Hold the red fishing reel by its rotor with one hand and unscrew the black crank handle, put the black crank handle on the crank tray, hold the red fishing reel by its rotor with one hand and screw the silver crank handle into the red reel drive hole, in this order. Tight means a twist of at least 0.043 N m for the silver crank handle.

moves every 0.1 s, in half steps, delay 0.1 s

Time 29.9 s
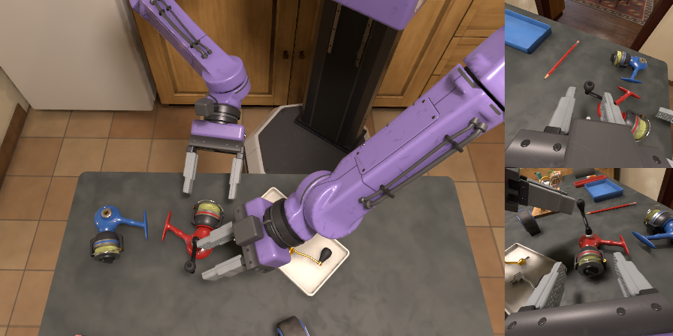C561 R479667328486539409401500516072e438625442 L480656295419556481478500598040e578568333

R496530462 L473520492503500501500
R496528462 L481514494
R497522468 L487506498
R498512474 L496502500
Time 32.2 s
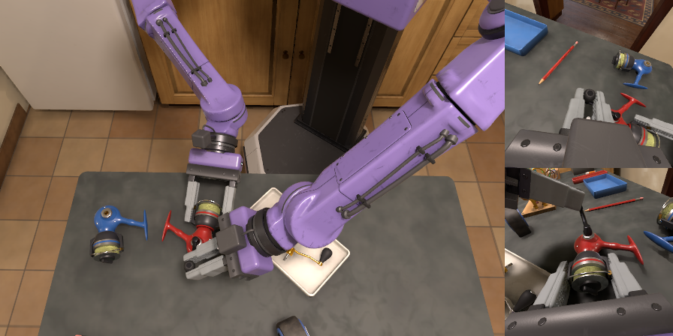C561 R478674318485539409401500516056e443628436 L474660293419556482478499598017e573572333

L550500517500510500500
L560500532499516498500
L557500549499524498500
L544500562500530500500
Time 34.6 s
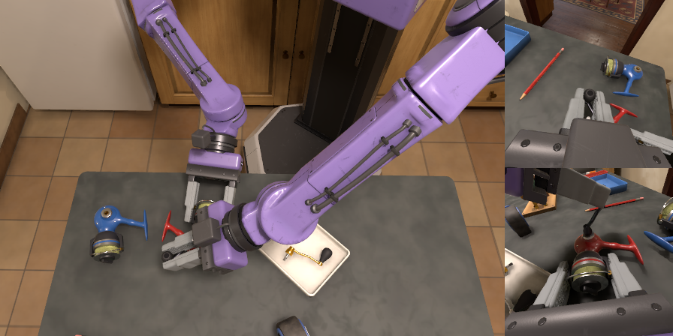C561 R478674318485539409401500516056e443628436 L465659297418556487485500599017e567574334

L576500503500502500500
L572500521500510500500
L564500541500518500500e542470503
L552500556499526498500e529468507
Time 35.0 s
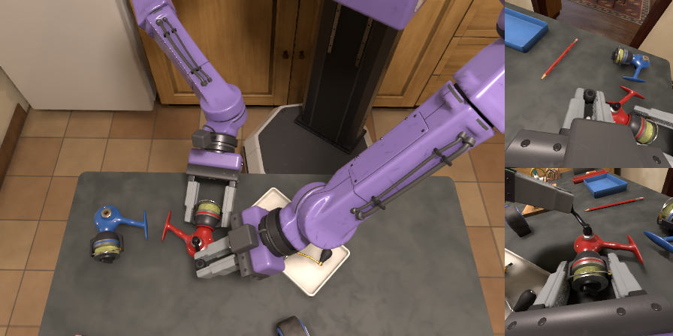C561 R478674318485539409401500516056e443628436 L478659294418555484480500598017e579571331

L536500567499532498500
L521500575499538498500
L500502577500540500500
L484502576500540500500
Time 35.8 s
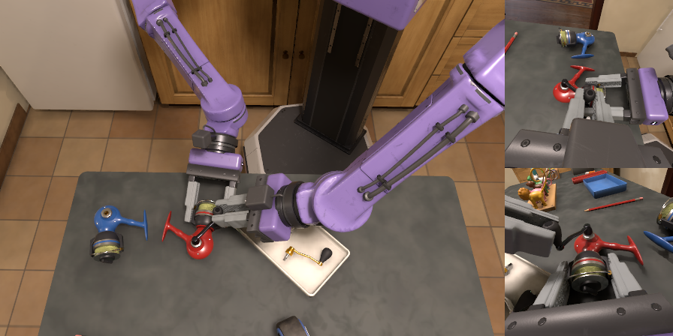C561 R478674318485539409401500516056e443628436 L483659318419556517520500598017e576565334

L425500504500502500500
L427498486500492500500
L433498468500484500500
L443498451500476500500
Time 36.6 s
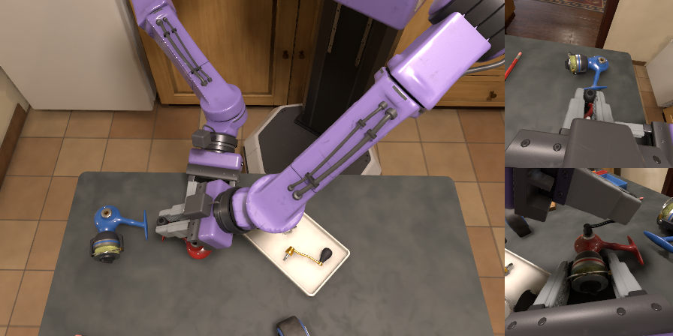C561 R478674318485539409401500516056e443628436 L461659310417556506508500600017e561573338

L531498430500464500500e529500487
L547498439499470498500e546498480
L563498453500476500500e559494478
L572500469500484500500e566490479
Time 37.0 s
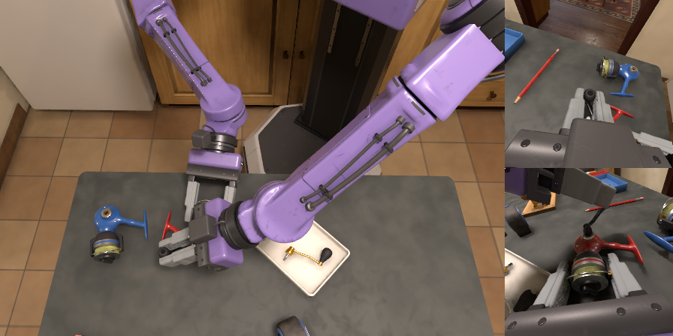C561 R478674318485539409401500516056e443628436 L463659299417555490487500599017e565574335

L577500491500496500500e564484484
L575500510502504499500e561480491
L568500530500514500500
L558500546500522500500
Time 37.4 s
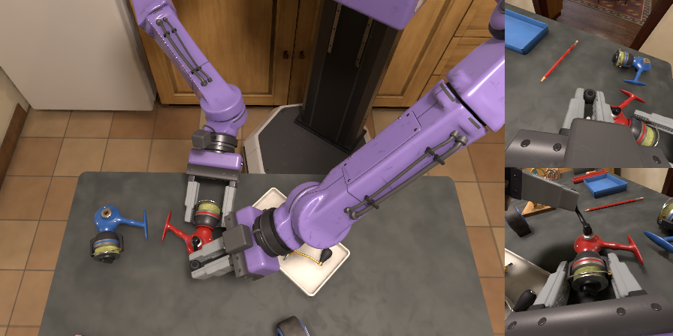C561 R478674318485539409401500516056e443628436 L476659294419556483479500598017e577571332

L546500562500530500500
L531500572500536500500
L512500578500538500500
L494500578500540500500
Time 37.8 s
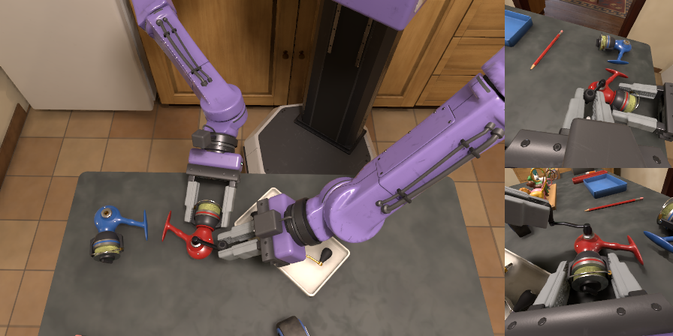C561 R478674318485539409401500516056e443628436 L487659303417555496495500600017e584567332

L473500573499538498500
L458500565500534500500e444496514
L441500551500526500500
L432500538500518500500
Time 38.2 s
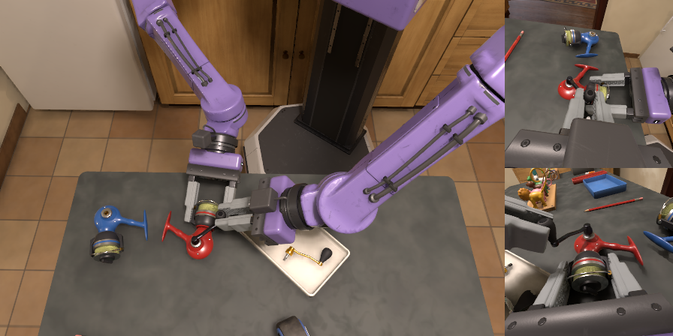C561 R478674318485539409401500517056e443628436 L485659316418556515518500598017e578565334

L435500519500510500500
L449500507
L470498500
hold
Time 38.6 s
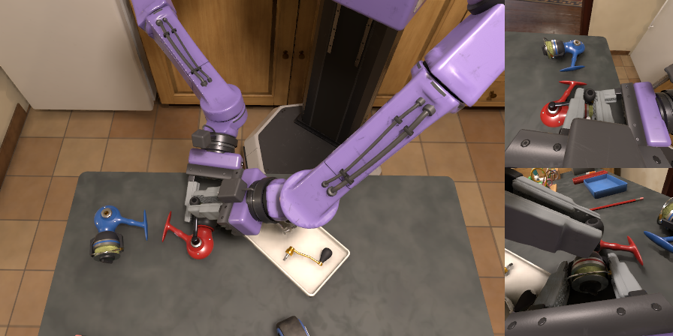C561 R478674318485539409401500516056e443628436 L473659321420556522526500597017e568567336

hold
hold
L486498496500498500500
L469498489500494500500
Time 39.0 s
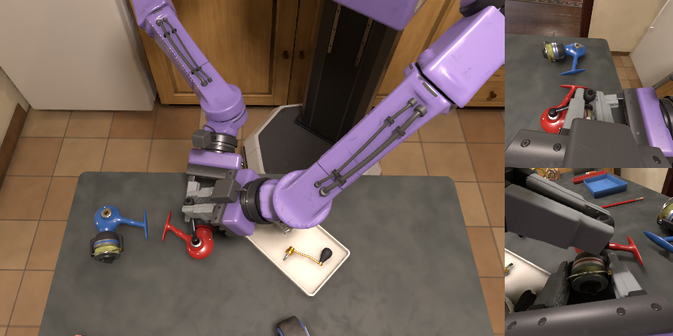C561 R478674318485539409401500516056e443628436 L472659321420556522526500597017e567568337

L455498474500486500500
L449496459500478500500
L455496445500470500500
L467498434500466500500e481516503
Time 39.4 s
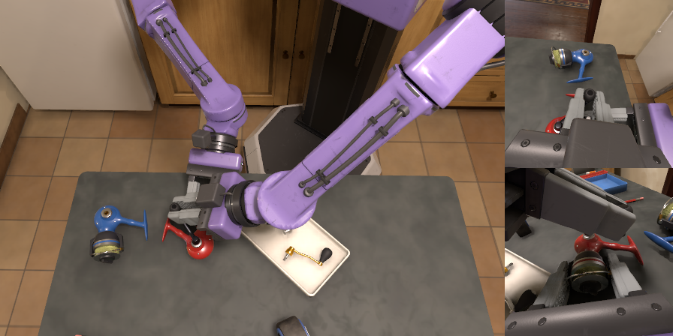C561 R478674318485539409401500516056e443628436 L465659317419556516519500598017e563570338

L486498426500462500500e494514497
L504498423500462500500e509510491
L525498428500464500500e531508481
L541498436500468500500e542502480
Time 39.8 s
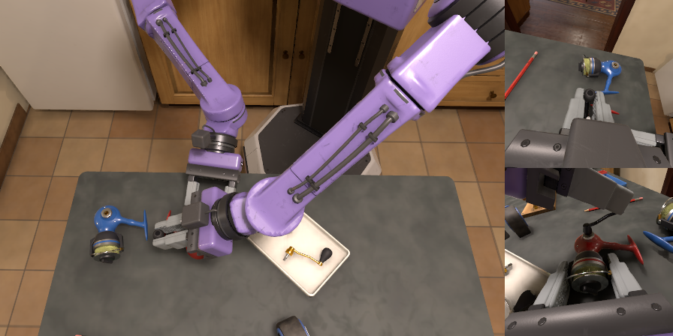C561 R477674318485539409401500516056e443628436 L461659305417556498497499600017e561573337

L557498449500474500500e556498477
L567498464500480500500e563494478
L575498483500490500500
L576498503500500500500
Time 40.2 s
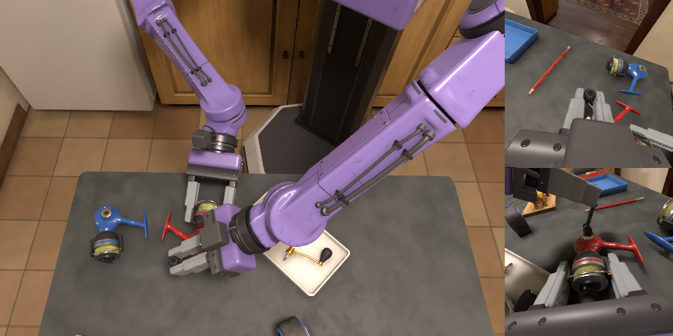C561 R478674318485539409401500516056e443628436 L469659294419556484480500598017e571573333

L573498522500512500500
L564500541500520500500
L552500556500528500500
L538500568500532500500
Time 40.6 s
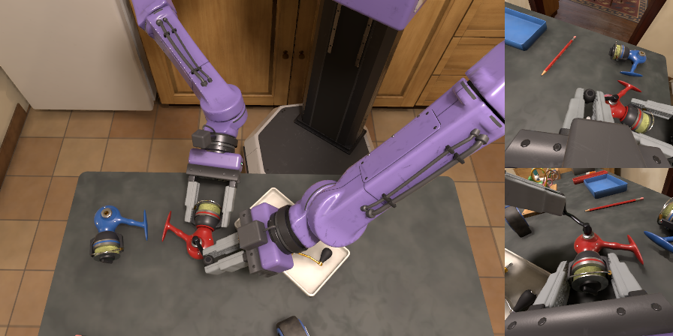C561 R478674318485539409401500516056e443628436 L483659296418556487484500599017e581570331

L520500576500536500500
L501500579502538499500
L481500576502538499500e459488513
L464500569500536500500e446494513
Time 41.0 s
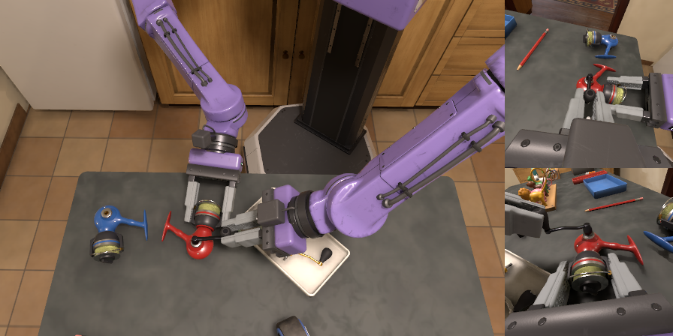C561 R478674318485539409401500516056e443628436 L488659309417556504504500600017e584566333

L447500558501530502500
L435500544501522502500
L426498523
L424498506
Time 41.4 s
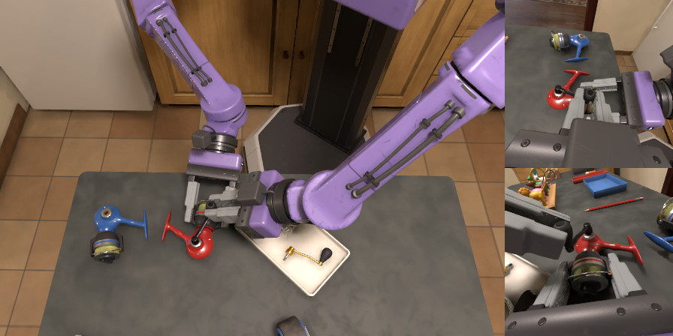C561 R478674318485539409401500516056e444628436 L480659320420556520524499597017e574565335

L426498485498492501500
L433496468498484501500
L444496450498474501500e466520509
L458496438500468500500e474516507
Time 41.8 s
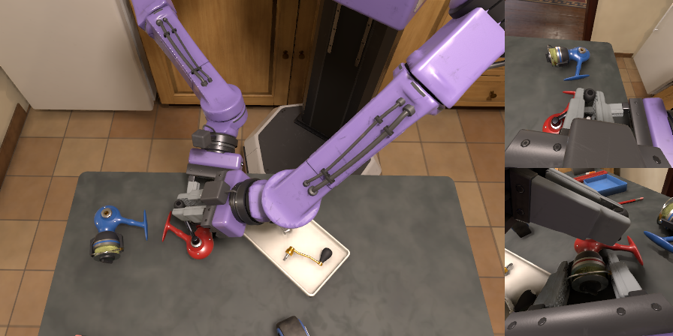C561 R478674318485539409401500516056e443628436 L468659319420556519523500597017e564570337

L476498429500464500500e488516499
L493496422501460502500e505512493
L513498423500460500500e520508487
L532498429500464500500e537506480
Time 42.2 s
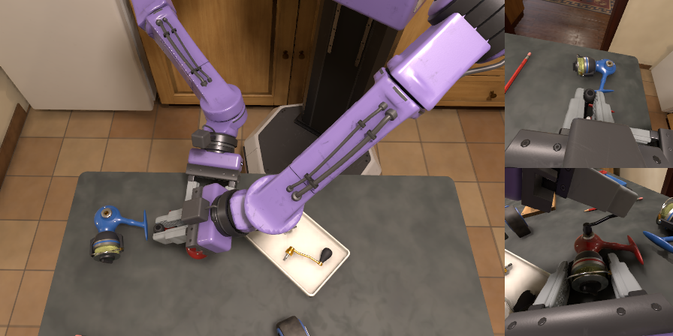C561 R477674318485539409401500516056e443628436 L460659309417556504505500600017e561573338

L550498440500470500500e550504476
L563498453500476500500
L572498473
L575498492
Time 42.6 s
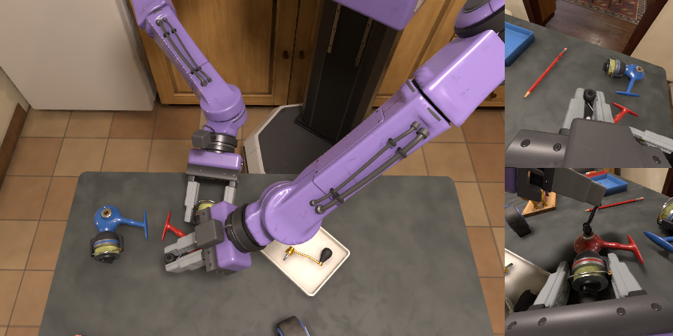C561 R478674318485539409401500516056e443628436 L468659295418556485481500598017e569574333

L575500513500506500500
L570500531500514500500
L559500548500522500500
L546500562500530500500
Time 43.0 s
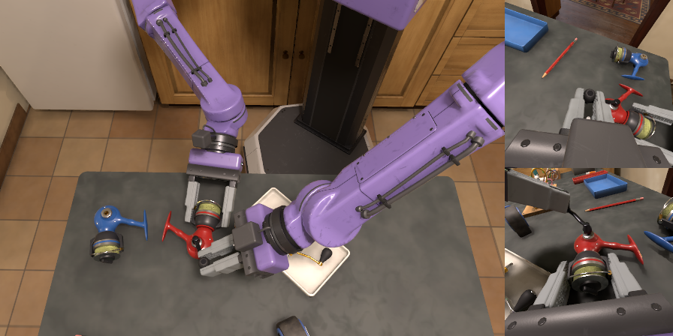C561 R478674318485539409401500516056e443628436 L480658294419556484481500598017e581571331

L528500571502536499500
L513500577502538499500
L491500577502538499500e468482512
L474500575500538500500e456490512
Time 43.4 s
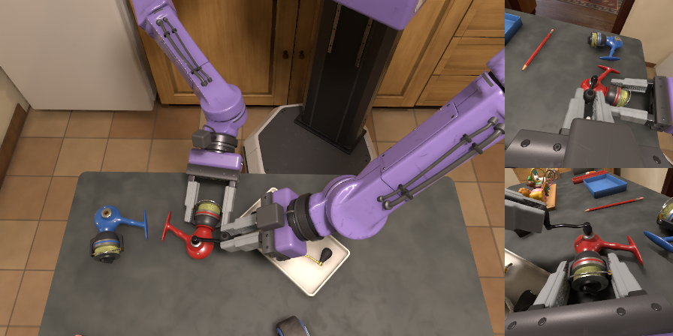C561 R478674318485539409401500516056e443628436 L488658305417556499499500600017e584566332

L455500565500534500500e445500511
L442500553501526502500e440508511
L432500534501516502500
L425498517
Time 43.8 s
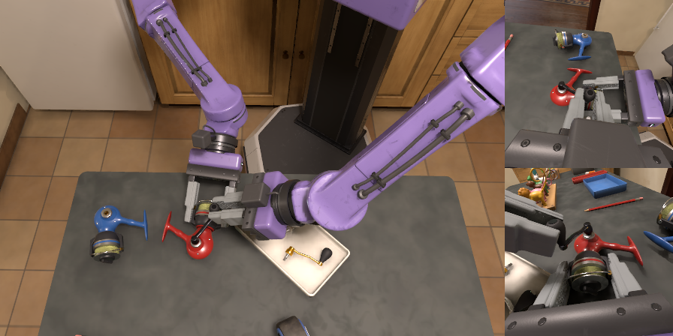C561 R478674318485539409401500516056e443628436 L483658318419556517520500598017e576565335

L426498496498498501500
L427496478498490501500
L437496459498480501500
L449496446501472502500
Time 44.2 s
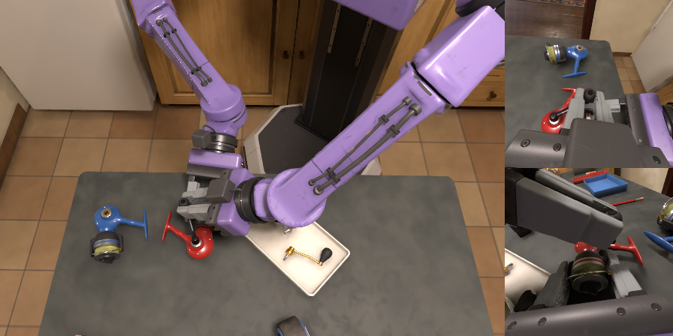C561 R478674318485539409401500516056e443628436 L468659320420556519523500597017e565569337

L467496434501466502500
L483496425500462500500
L503496424500460500500e509510491
L520498426500462500500e521504489
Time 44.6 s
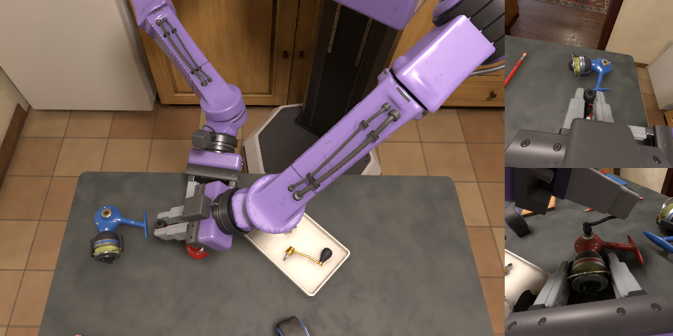C561 R477674318485539409401500516056e443628436 L461659309417556504505500600017e562573337

L540498434500466500500
L554498444500472500500
L568498462500480500500
L572498478500488500500
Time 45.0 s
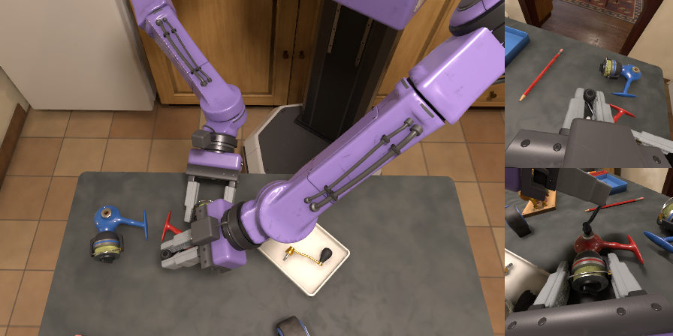C561 R477674318485539409401500516056e443628436 L466658296418556486483500599017e568574334

L563500496500496500500
L549498508500502500500
L530498509
L514496506
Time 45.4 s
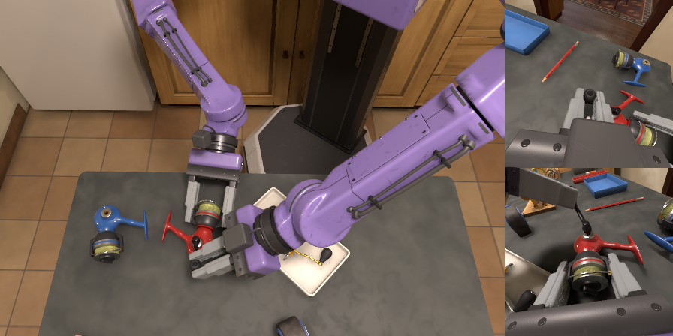C561 R478674317485539409401500516056e443628436 L477658294419556482479500598017e580573331

L502492504
L498488501
L498484501
L501482502
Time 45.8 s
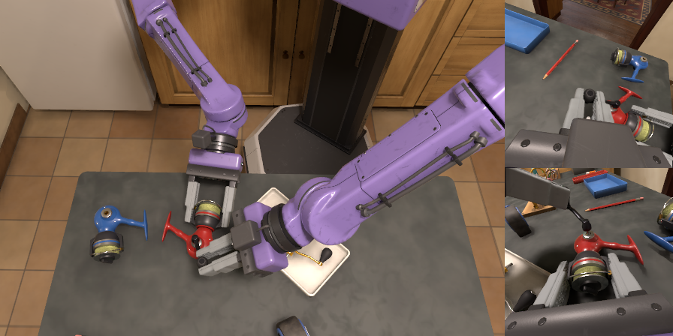C561 R478674318485539409401500516056e443628436 L479657294419556483479500598017e581571331

hold
L500494500
hold
hold
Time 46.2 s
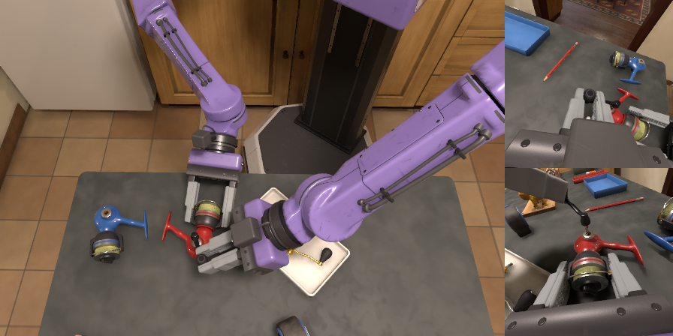C561 R478674318485539409401500516056e443628436 L479655295419556483480500598017e582570331

hold
L508488502505498493500
L516478505510494485500
L524468507516490478500
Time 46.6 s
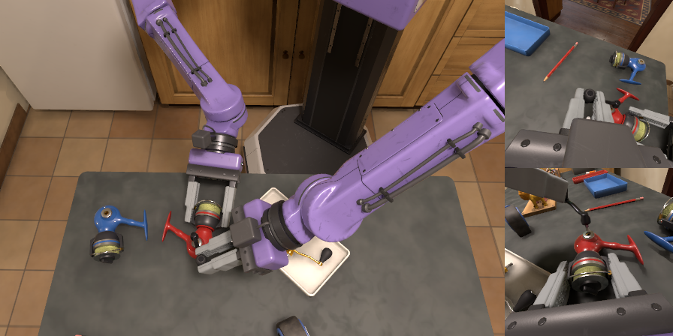C561 R478674318485539409401500516056e443628436 L479654294419557483479499598017e581569332

L532468508519486472500
L540470506521482466500
L543474504522482464500
L544480506522482464500
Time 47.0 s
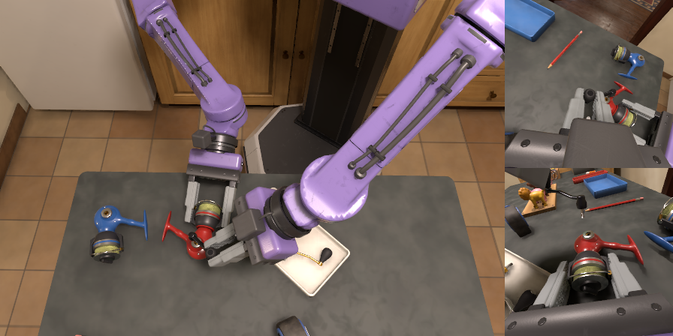C561 R478674318485539409401500516056e444628436 L485649296430570485472493596017e569553344

L544486506522482464500
L543492509522482464500
L543496509522482464500
L541502510522482465500
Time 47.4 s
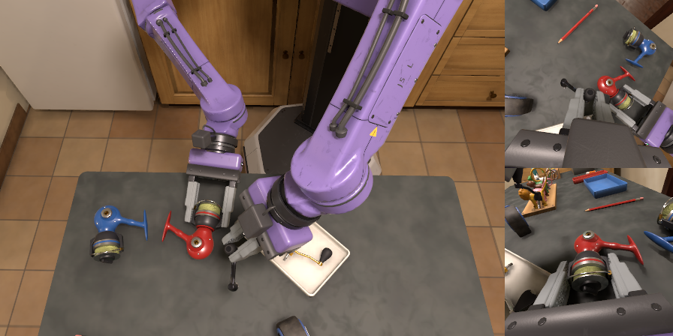C561 R478674318485539409401500516056e443628436 L492646297449585488459488591017e556547360

L541504510522482465500e468516517
L542506512524482465500e481516503
L544506511522484464500e489516492
L544508511522484465500e493518486
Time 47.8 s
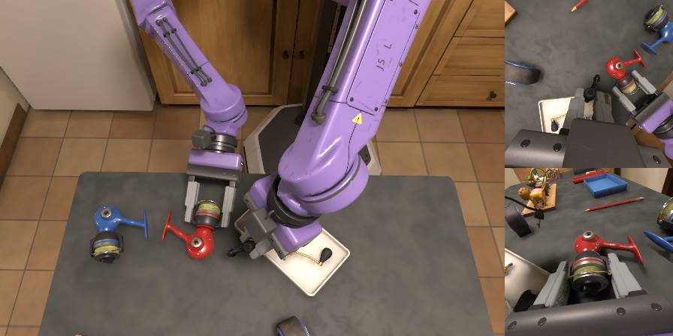C561 R478674318485539409401500516056e443628436 L500646298469595495447487584017e550549364

L542512512522484465500e496522480
L542516512522482465500e492528477
L542520512522482465500
L542524512521482466500
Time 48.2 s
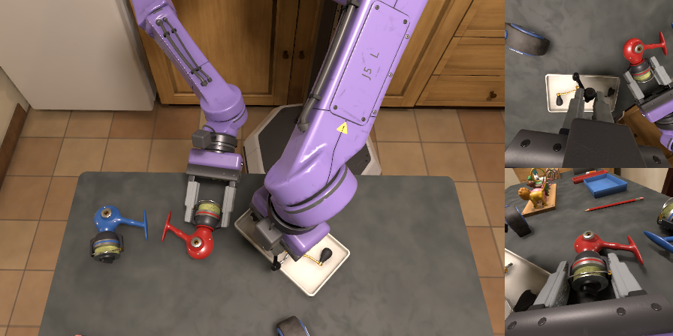C561 R478674318485539409401500516056e443628436 L508648300490599507436489576017e548553361

L541526512521484466500
L541528512522484465500
L541526512522484468500
L535524511519486472500
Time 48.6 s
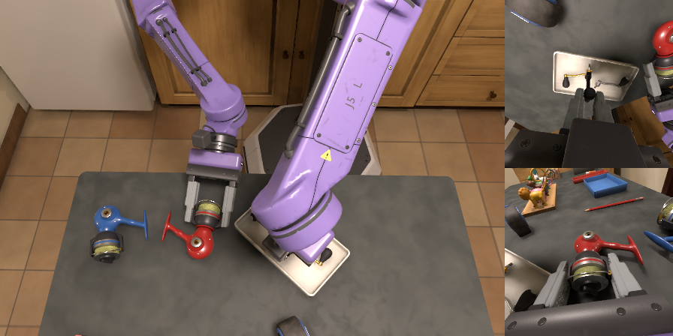C561 R478674318485539409401500516056e443628436 L514652302508598518427494568017e546560357

L527518508515488476500
L516510505
L506504503
hold
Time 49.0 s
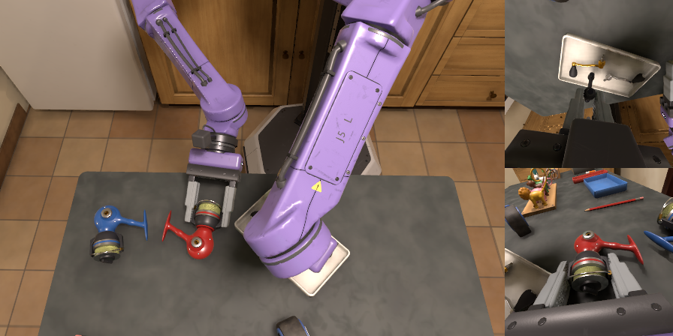C561 R478674318485539409401500516056e443628436 L521656304523592530421500561017e546567352

hold
L500500500
hold
L502504499
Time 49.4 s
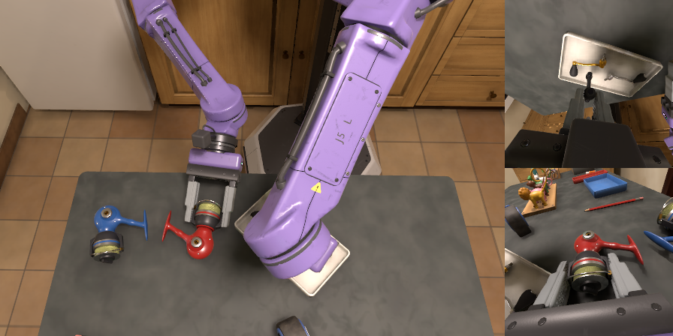C561 R478674318485539409401500516056e443628436 L521656304523592530421500561017e545567352

L502510499502500499500
L504518498
L504524498504498498500
L505524497
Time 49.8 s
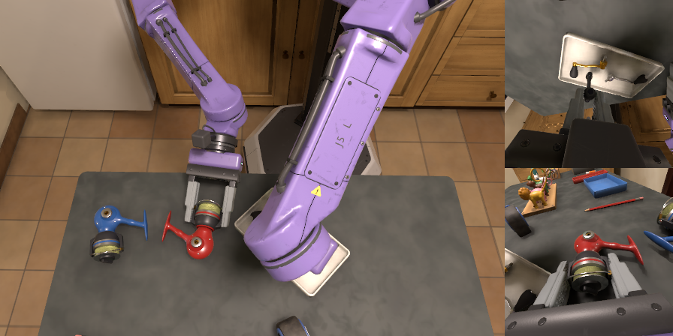C561 R478674318485539409401500516056e443628436 L521657304524592531421500561017e545569351

L502518499
L490510507
L478508518
L466512525
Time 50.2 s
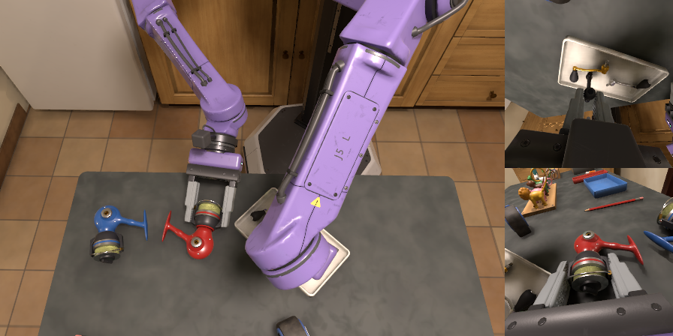C561 R478674318485539409401500516056e443628436 L522660303524592532420500560017e545571350

L460518528
L458526527
L460532523
L464538517
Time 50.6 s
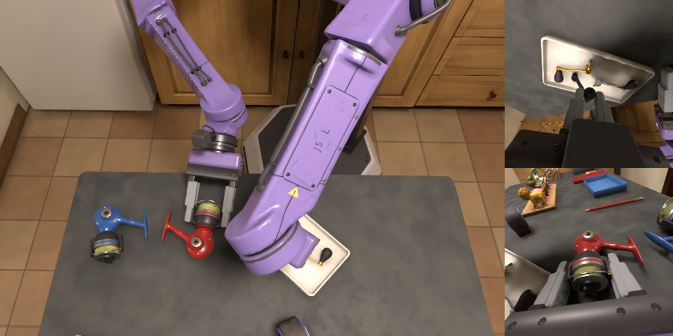C561 R478674318485539409401500516056e443628436 L516662308524592532420500560017e543573352

L470544511
L480546504
L489542497
L495532496
